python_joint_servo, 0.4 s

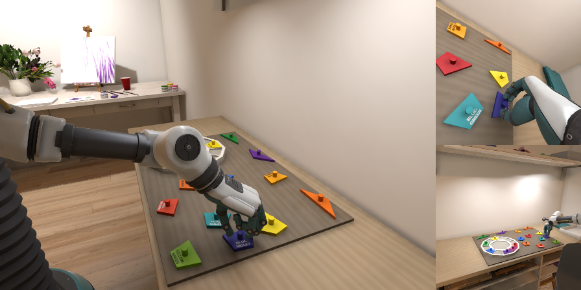R joints -2 59 58 41 -40 40, 327 -756 40, 0 0 -100, 59 -81 -1, 22, tips 15 28 125, 24 65 125, 6 65 125, -10 40 66, -21 39 60. Torso joints 357. Base. Camera -28 -959 407, 75 53 -39, 56 -83 -3
arm.servo_j([-0.031, 1.030, 1.019, 0.710, -0.691, 0.693])
arm.gripper.move(0.022)
arm.move_thumb(0.015, 0.028, 0.125)
arm.move_index(0.024, 0.065, 0.125)
arm.move_middle(0.006, 0.065, 0.125)
arm.move_ring(-0.010, 0.040, 0.066)
arm.move_little(-0.021, 0.039, 0.060)
torso.move(0.357)
base.move(0.000, 0.000, 0.000)

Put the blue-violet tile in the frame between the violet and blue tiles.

arm.servo_j([-0.003, 1.004, 0.985, 0.694, -0.680, 0.666])
arm.gripper.move(0.006)
arm.move_thumb(0.015, 0.038, 0.125)
arm.move_index(0.024, 0.057, 0.125)
arm.move_middle(0.006, 0.057, 0.125)
